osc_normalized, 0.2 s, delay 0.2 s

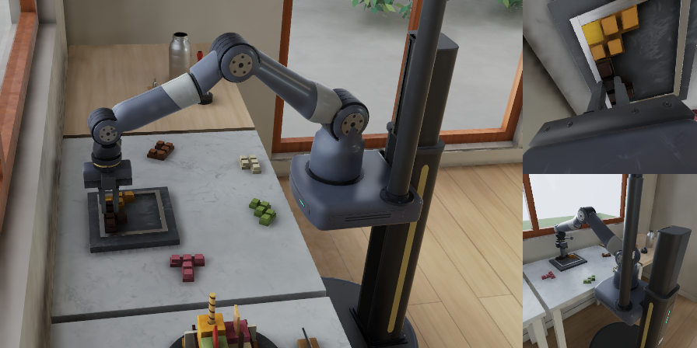R 675 91 874, 0 0 -100, -100 0 0, 18. Base. Camera 699 1519 1836, -23 -82 -52, -97 23 6

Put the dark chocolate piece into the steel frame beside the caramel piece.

[0.005, -0.002, -0.021, 0.000, 0.000, 0.000, 0.76, 0.000, 0.000, 0.000]
